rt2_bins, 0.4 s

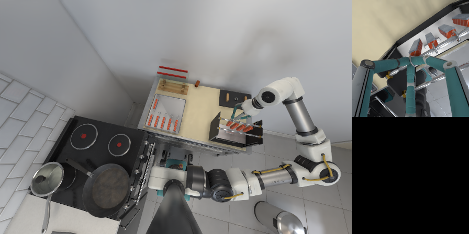R 421 -308 239, 2 9 -100, -93 -36 -5, 0, tips 0 -5 199, 4 2 199, -4 3 199. Camera 121 -2 912, 36 6 -93, 14 -99 -1

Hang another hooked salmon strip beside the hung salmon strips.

0 124 129 125 128 128 128 255 128 127 128 129 129 128 127 128 128
